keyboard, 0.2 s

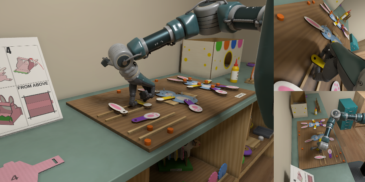R 18 296 774, 5 100 -3, 67 -1 74, 22, tips 17 21 107, 17 73 108, 6 44 74, -10 40 66, -21 39 60. Base. Camera 312, 0 30 95, 100 -1 0

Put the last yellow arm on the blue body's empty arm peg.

> x14 thumb 1 9 0 index 2 -9 0
